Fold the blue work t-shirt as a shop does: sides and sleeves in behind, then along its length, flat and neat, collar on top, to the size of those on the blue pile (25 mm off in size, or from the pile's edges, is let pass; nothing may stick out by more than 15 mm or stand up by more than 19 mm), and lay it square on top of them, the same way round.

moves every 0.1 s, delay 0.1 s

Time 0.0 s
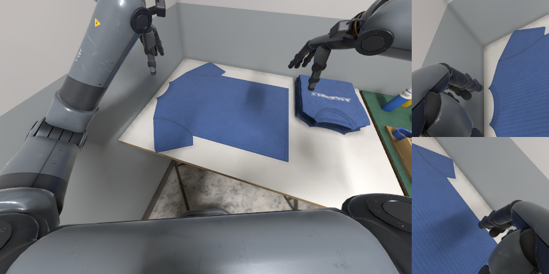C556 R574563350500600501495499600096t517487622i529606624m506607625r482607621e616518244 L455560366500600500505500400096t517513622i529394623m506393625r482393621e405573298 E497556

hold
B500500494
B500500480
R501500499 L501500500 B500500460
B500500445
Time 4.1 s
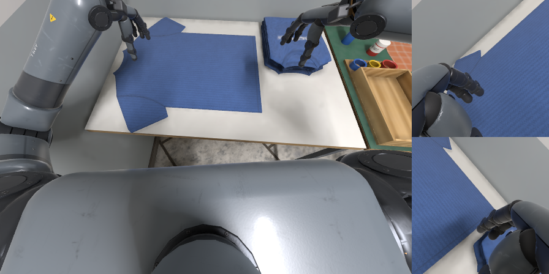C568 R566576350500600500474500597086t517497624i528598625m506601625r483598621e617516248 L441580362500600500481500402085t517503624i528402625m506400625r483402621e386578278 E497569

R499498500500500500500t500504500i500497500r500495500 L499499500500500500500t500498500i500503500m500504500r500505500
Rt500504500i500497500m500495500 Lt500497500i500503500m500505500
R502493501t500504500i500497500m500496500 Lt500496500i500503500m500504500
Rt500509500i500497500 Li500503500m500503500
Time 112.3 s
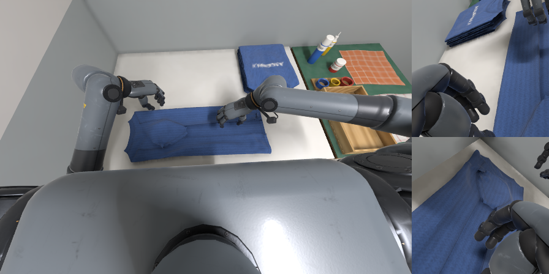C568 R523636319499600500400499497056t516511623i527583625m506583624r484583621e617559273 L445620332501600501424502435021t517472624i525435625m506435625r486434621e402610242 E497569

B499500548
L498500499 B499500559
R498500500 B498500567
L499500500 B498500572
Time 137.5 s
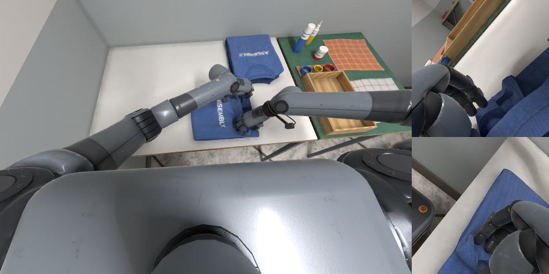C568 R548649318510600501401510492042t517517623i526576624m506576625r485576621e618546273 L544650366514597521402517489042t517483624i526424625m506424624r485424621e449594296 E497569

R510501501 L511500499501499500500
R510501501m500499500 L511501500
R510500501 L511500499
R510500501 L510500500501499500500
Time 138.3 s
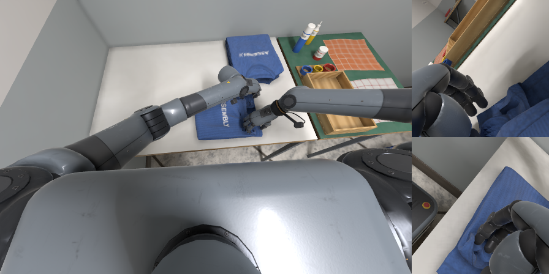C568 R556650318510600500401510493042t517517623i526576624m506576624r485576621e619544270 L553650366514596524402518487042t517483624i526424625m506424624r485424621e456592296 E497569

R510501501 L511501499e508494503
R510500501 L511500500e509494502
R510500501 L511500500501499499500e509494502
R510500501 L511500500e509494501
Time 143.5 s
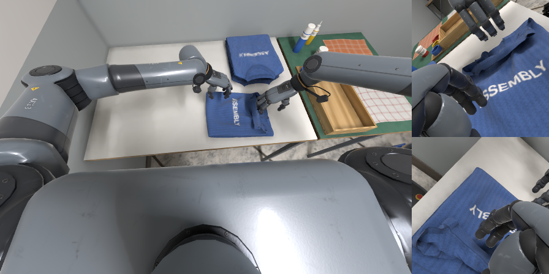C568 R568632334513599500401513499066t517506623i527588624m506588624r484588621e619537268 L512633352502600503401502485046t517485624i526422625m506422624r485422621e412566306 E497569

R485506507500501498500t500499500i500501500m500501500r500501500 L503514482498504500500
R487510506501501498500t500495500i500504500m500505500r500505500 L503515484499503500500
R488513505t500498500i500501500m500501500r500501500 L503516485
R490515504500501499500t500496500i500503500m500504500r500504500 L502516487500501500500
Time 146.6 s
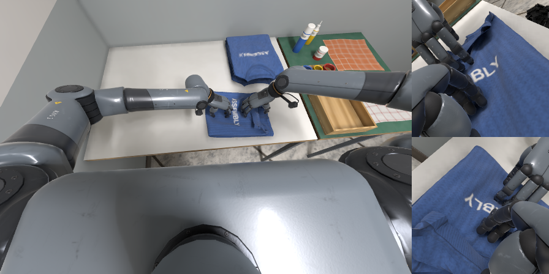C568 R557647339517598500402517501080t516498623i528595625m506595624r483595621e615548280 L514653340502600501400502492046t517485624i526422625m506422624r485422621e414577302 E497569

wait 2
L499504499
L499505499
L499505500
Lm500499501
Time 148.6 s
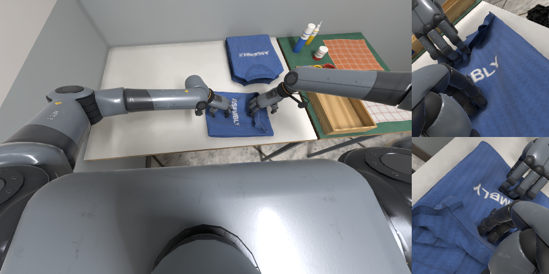C568 R567647339517598500402517501080t516498623i528595625m506595624r483595621e617546277 L514653340503600501400503492046t517485623i526422625m506422625r485422621e413577302 E497569

R508500500
R509500501 Lr500500499
R509501501 Lt500500501
R508501500 Lm500498501
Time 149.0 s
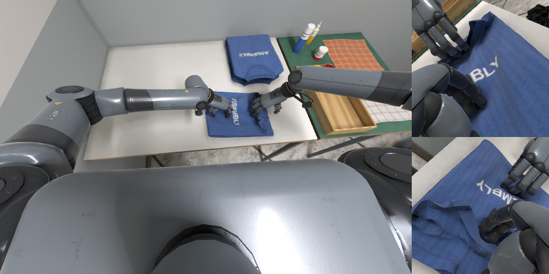C568 R570647339517598500402517501080t516498623i528595625m506595624r483595621e617546276 L514653340503600501400503492046t517485623i526422624m506422625r485422621e413577302 E497569

R508500500
R508500501 Lr500500501
R505500501 Li500499501
hold
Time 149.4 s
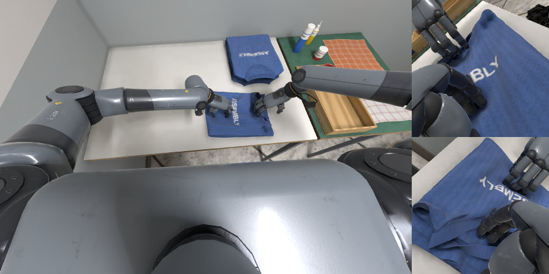C568 R574647339517598500402517501080t516498623i528595625m506595624r483595621e618545275 L514653340503600501400503492046t517485624i526422624m506422625r485421621e413577302 E497569

hold
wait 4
R504501503
R507501506499499500500
R508500507499498500500 Li500500499
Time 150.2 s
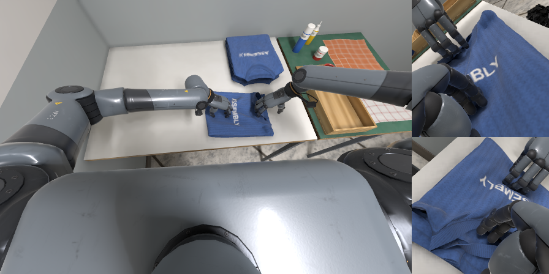C568 R574647339517598500402517501080t516498623i528595625m506595624r483595621e618545275 L514653340503600501400503492046t517485624i526422625m506422625r485422621e413577302 E497569

R508500508500498500500 Lt500500499
R508500507500498500500
R509501507500498500500 Li500499500
R509500507500498500500 Lm500497501
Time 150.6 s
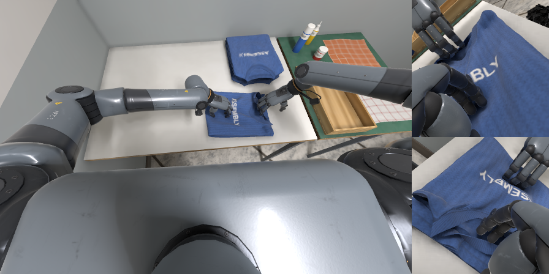C568 R578647342517598500402517499080t516498623i528595625m506595624r483595621e617547276 L514653340503600501400503492046t517485623i526422624m506422625r485422621e413577302 E497569

R509500507500498500500 Lt500500501
R509501507500498500500
R509501507
R509501506500499500500 Li500500501m500498501
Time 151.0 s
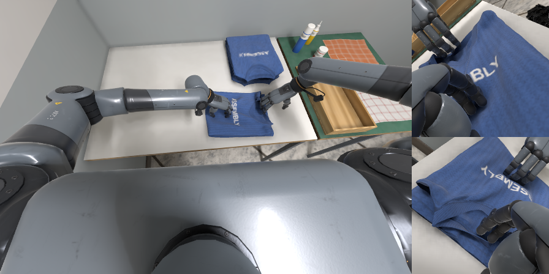C568 R582647345517599501402517496080t516498623i528595625m506595624r483595621e617548277 L514653340503600501400503492047t517485624i526422624m506422624r485422621e413577302 E497569

R509500506500498500500
R509500506
R509501507500499500500
R509501506500499500500
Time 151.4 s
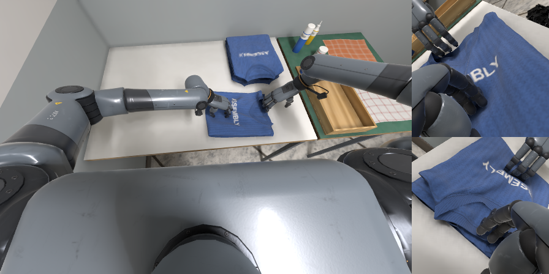C568 R586647347517599501402517493080t516498623i528595625m506595624r483595621e616549279 L514653340503600501400503492046t517485624i526422625m506422624r485422621e413577302 E497569

R509501506500498500500e497499506
R509501506e497499506 Lt500500499
R509501506500499500500e498501503
R509501505500498500500e498505504
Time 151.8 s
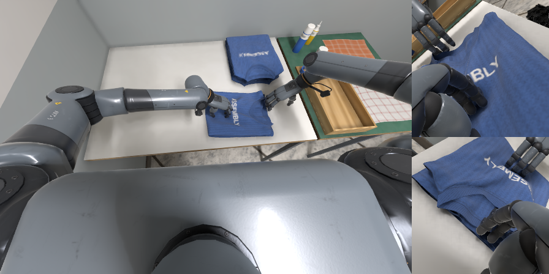C568 R590648350517599502402517492080t516498623i528595625m506595624r483595621e615549281 L514653340503600501400503492046t517485624i526422625m506422624r485422621e413577302 E497569

R509501505 Li500499499
R506501504
hold
Lt500500501
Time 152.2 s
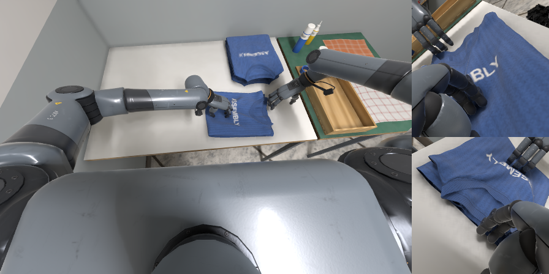C568 R593648351517599502402517490080t516498623i528595625m506595624r483595621e614551281 L514653340503600501400503492046t517485623i526422624m506422624r485422621e413577302 E497569

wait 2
Li500500501
hold
R501500501
hold
R500501501
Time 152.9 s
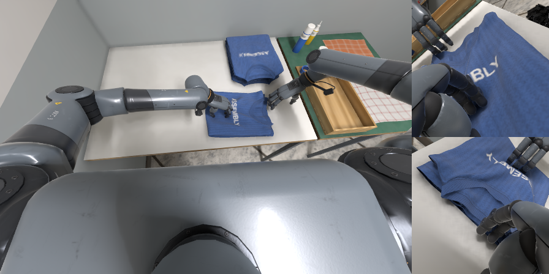C568 R593648351517599502402517490080t516498623i528595625m506595624r483595621e614551282 L514653340503600501400503492046t517485624i526422625m506422624r485422621e413577302 E497569

Lt500500499
Lr500500499
R500500501
hold
Rr500499500 L499504499t500500501
R501497501 L499497499r500500501
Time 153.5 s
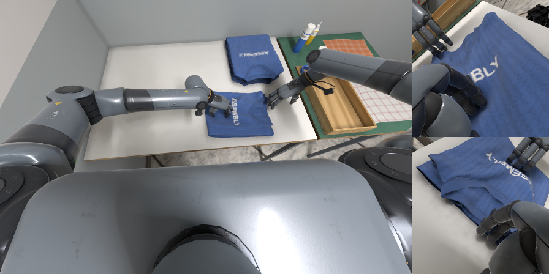C568 R593648352517599502402517490080t516498623i528595625m506595624r483595621e614551282 L514653340503600501400503492046t517485623i526422625m506422624r485422620e413577302 E497569

R502494502500501501500t500501500i500499500m500499500 L498490499
R503491502 L498484500m500498501
R504489501500501501500t500502500r500499500 L497481500500498501500e494488503
R503488501500502502500i500499500m500499500 L496481500500494500500t500501500m500501500
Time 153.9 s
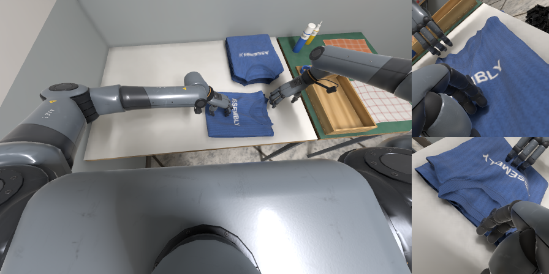C568 R594645352516599502402516491079t517499623i528594625m506595624r483595621e615550281 L513648339502600500400502492048t517485624i526422625m506420626r485421621e412576302 E497569

R502487501499502502500t500502500i500498500m500498500r500498500 L494482499500489500500i500499500m500501499r500499500
R501487500499504502500 L492483500499486500500
R500487501500506502500t500502500i500497500m500498500r500497500 L490484500500486500500
R500487500500506502500t500504500m500499500 L487485499500485500500r500499500
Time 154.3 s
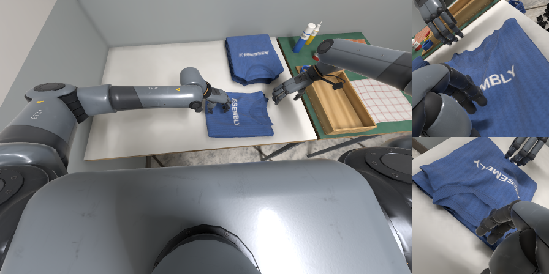C568 R595639352513599501401513496075t517501623i528592624m506593624r483593621e615548279 L511640339502600500403502475048t517485624i526421625m506421625r485421621e407573301 E497569

R500487500500507502500t500503500i500497500m500498500r500497500 L485486500500485500500t500501500i500499500m500499500
R499487500500507503500t500504500i500497500 L483488500500485500500
R498488500500507503500t500502500m500498500r500497500 L482489500500485500500t500501500r500499500
R497489500500507502500t500503500i500498500m500499500 L481491500500486500500
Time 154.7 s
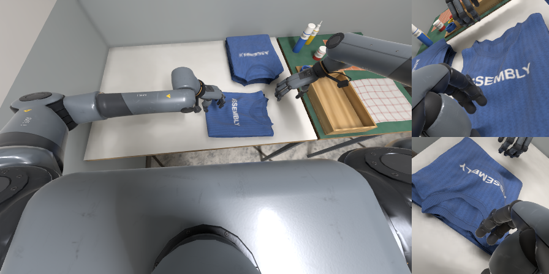C568 R594634353509600500401509506069t517505623i527589624m506591624r484590621e617545277 L504635339502600501411502454049t517486624i527420625m506420625r484420621e400575295 E497569

R497490500500506502500t500501500i500498500m500498500r500498500 L480493500500486500500t500501500i500499500r500499500
R497491500501505502500t500503500i500498500m500499500 L480496500500488500500
R496492499500505502500t500501500m500498500r500498500 L481497500500489500500
R497493499500505501500m500497500 L483498500500490501500
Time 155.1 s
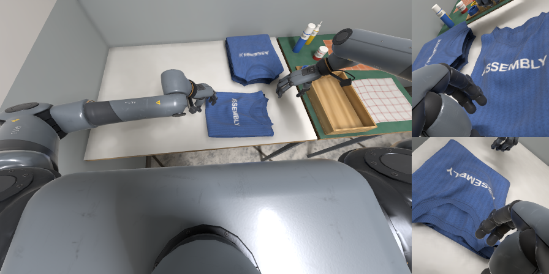C568 R593630352506600499401506514065t517507623i527587624m506589625r484588621e618542274 L495632340502600501422502438051t517487624i527420625m506420625r484419621e394576289 E497569

R497494499500504501500 L486499500500492501500
L491500500
L497500500500499500500
hold
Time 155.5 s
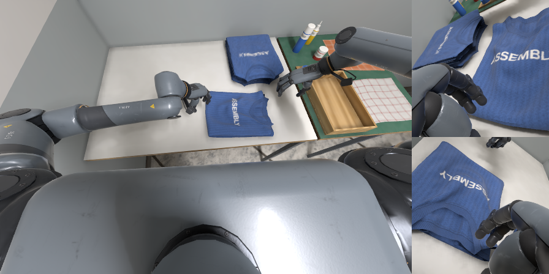C568 R592628352505600499402505519063t517507623i527586624m506587625r484586621e619540272 L490631340501600502428502431051t517487624i527419625m506420625r484419621e390577285 E497569

hold
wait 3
R499499499
hold
hold
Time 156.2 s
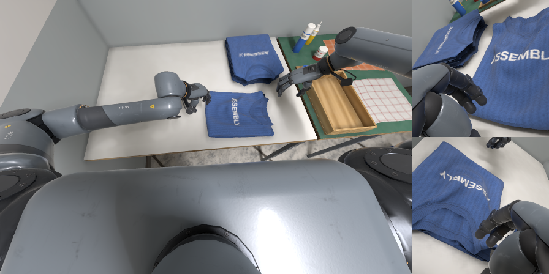C568 R592628352505600499402505519063t517507623i527586624m506587625r484586621e618540272 L490632340501600501428502431051t517487624i527419625m506420625r484419621e390577285 E497569

hold
R500498500 L500498500
R500493500e500491501 L500493500e499490501
R500485500e499482501 L499485500e499482501
R500478500e500478500 L499478500e499478501
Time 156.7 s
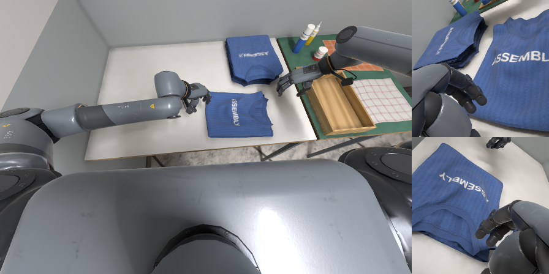C568 R592627352505600499402505519063t517507623i527586624m506587625r484586621e618541272 L490631340501600502428502431051t517487624i527419625m506420625r484419621e390577285 E497569

R500475499e501478498 L500474499e499478501
R499477500e500479499 L501477500e500479501
R500480500e500481500 L500480500e500480500
R500481500e500481500 L500481500e500480500
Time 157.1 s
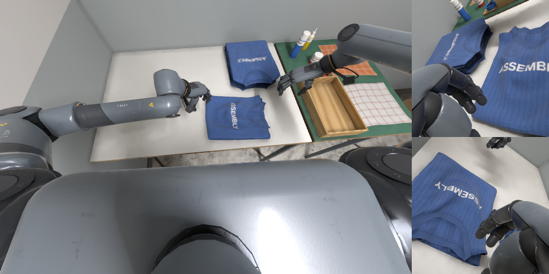C568 R592626352505600499402505519063t517507623i527586624m506587625r484586621e618540272 L490630340501600502428502431051t517487624i527419625m506420625r484419621e390576286 E497569

R500481500e500480500 L500481500e500480500
R500481500e500480500 L500481500e501481500
R500485500e500482501 L500485499e501483499
R500493500e500489501 L500493499e501490499
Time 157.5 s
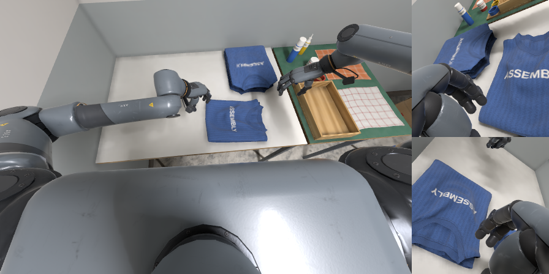C568 R592626352505600499402505519063t517507623i527586624m506587625r484586621e618540272 L490630340501600502428502431051t517487624i527419625m506420625r484419621e390576286 E497569

hold
R500500500
hold
hold
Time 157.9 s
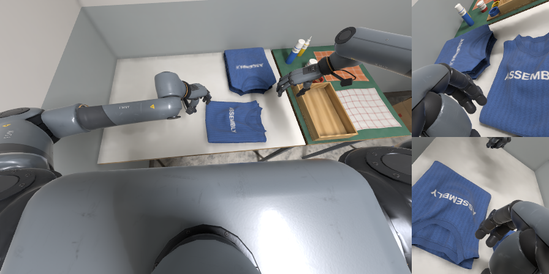C568 R592628352505600499402505519063t517507623i527586624m506587625r484586621e618540272 L490632339501600501428502431051t517487624i527419625m506420625r484419621e390576285 E497569

R493500500500501500500i500499500m500499500 L499500499500496500500
R486501501500502500500t500501500r500499500 L499501497499492500500
R481502502500502500500m500499500 L499501496499491500500
R479503503501503500500i500499500 L498502496499490500500
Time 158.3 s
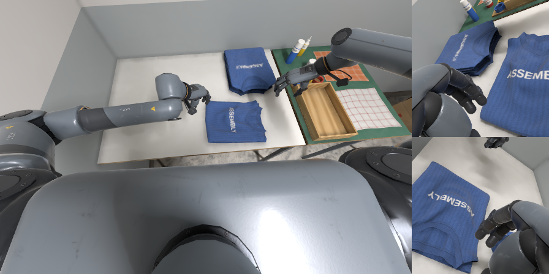C568 R588628352505600499402505521062t517508623i527586624m506586625r484586621e618540273 L490632339501600501433501425051t517487624i527419625m506420625r484419621e390578285 E497569

R477503502500503500500t500501500m500499500 L498502496499488500500
R475503502500503500500m500499500r500499500 L498502495499487500500i500501500
R473504503500504500500t500505500i500497500m500499500 L498502494499486500500
R471505503500504500500t500502500i500498500m500498500r500498500 L498503494499486500500r500501500
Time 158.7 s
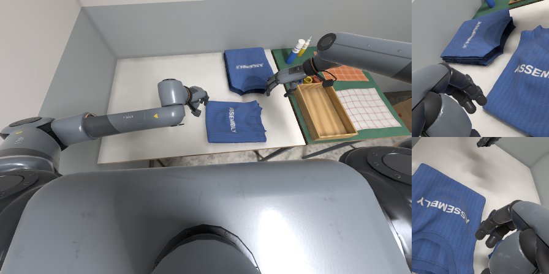C568 R578629354505600498403505525060t517508623i527585624m506585625r484585621e618541274 L489633337501600499448500415051t517487624i527420625m506420625r484419621e391582282 E497569

R469505502500504500500t500505500i500497500 L498503494499485500500
R468504503501504500500t500500501i500499500m500498500r500498500 L497503494499484501500t500499500i500501500m500501500
R467504503501504500500e495501510 L498503493499483501500
R467505503500504500500t500499500i500499500m500498500r500498500 L498503493499483501500
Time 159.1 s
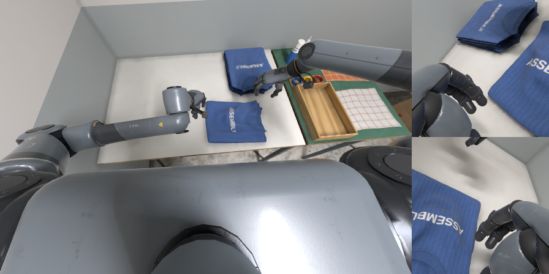C568 R564631355505600498405506531055t517512624i527582624m506583625r484583621e617543277 L488634334501600498469499405050t517487624i527421625m506420625r484420621e394588280 E497569

R466505504500504500500t500501500 L498503493499483500500e510511499
R465505503500504500500i500498500m500498500 L497504493499483500500r500501500e510510499
R465504504501505500500t500502500i500498500r500499500 L497503493498483501500
R466505503501505500500t500507499i500495500m500498499r500498500 L498503493498483501500i500501500
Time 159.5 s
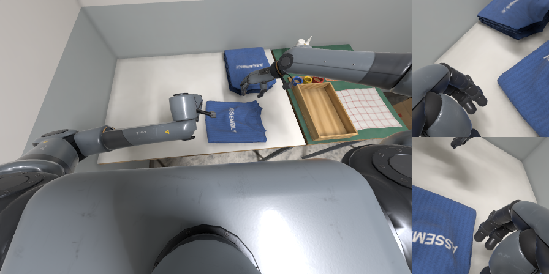C568 R550634357505600497407506537053t517512624i527581624m506581625r484582621e614545283 L487636331502600497495497400049t517486624i526421625m506421625r484420621e398593279 E497569

R467505503500504500500t500501500i500499500m500499500 L498503494499483500500t500499500m500501500
R468505503500504500500t500505500i500497500m500498500 L497504494499483500500
R469504503501504500500t500498500i500501500m500499500 L497503494499484501500
R470504503501504500500t500499500m500500501r500499500 L498503494499485501500r500501500
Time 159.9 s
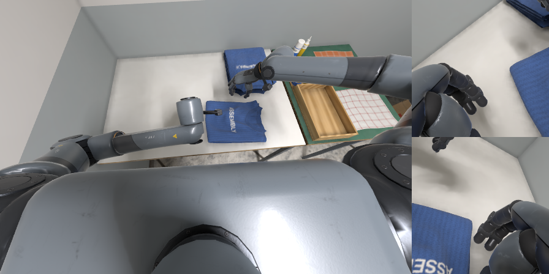C568 R535636358505600497410506543046t517516624i526578624m506580624r484580621e609548290 L485637328503600495521495402048t517486624i526422625m506421625r485421621e403598277 E497569

R472503503500504500500i500501500m500499500 L498502494499486500500
R474504503500503500500t500501500m500500501r500499500 L498502495498487500500e510506498
R476503502501503500500t500501500i500499500m500499500r500499500 L498502496499488501500e509505500
R479503502501503500500r500499500 L499502496499489501500t500499500m500501500
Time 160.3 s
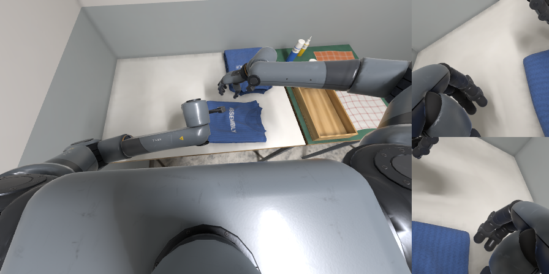C568 R523638360505600497412506548048t517515624i526579624m506579625r485579621e605553295 L485638326504600494540493409047t517485624i526422625m506421625r485422621e408603276 E497569

R482503502500502500500m500499499e490506509 L499502496499491500500
R485502502500502500500e491504508 L499501497499492500500
R490501501m500499500
L500501499
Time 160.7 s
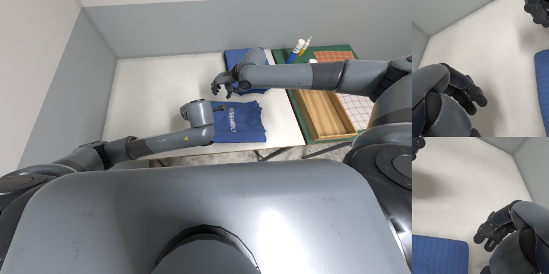C568 R516639361506600497414507551046t517515624i526578624m506578624r485579621e600556299 L484639325504600493552492415046t517485624i526422625m506422625r485422621e412605275 E497569

L500500499
hold
hold
hold
B500500498
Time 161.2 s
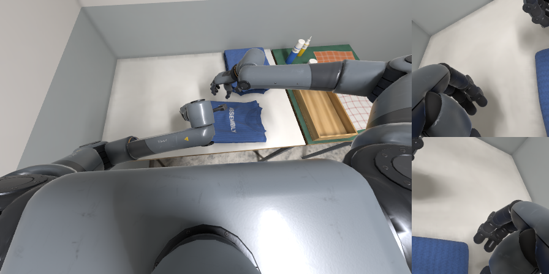C568 R516639361506600497414506551046t517516624i526578624m506578625r485579621e600556299 L484639324504600493552492415046t517485624i526422625m506422625r485422621e412605274 E497569

B500500493
B500500485
B500500475
R502500499 B500500467
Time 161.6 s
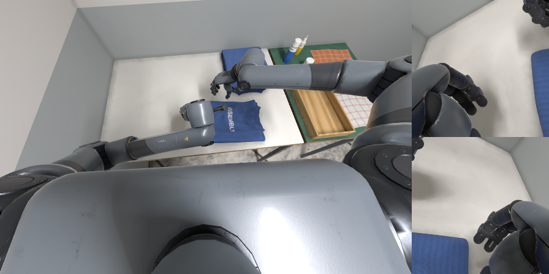C568 R516639361506600497414507551046t517516624i526578624m506578625r485579621e600556300 L484639324504600493552492415046t517485624i526422625m506422625r485422621e412605274 E497569

L502500500 B500500460
B500500454
B500500447
B500500441
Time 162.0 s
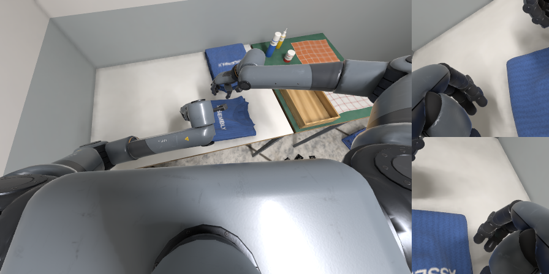C568 R516639361506600497414506551046t517516624i526578624m506578625r485579621e599556301 L484639324504600493552492415046t517485624i526422625m506422625r485422621e411605273 E497569

B500500435
R501500500 B500500430
B500500426
B500500423
